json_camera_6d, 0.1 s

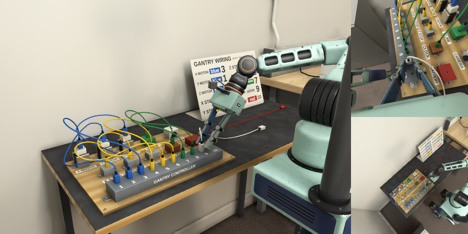R 98 80 990, -49 87 -3, -59 -31 74, 24. Base. Camera 514, -1 -93 -37
{"arm": {"position": [0.098, 0.080, 0.990], "rotation": [-0.636, -0.386, -0.668, -0.595, -0.307, 0.743], "gripper": 0.024}, "base": [0.000, 0.000, 0.000]}

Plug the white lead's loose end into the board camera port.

{"arm": {"position": [0.102, 0.073, 0.991], "rotation": [-0.636, -0.385, -0.669, -0.595, -0.307, 0.743], "gripper": 0.031}, "base": [0.000, 0.000, 0.000]}
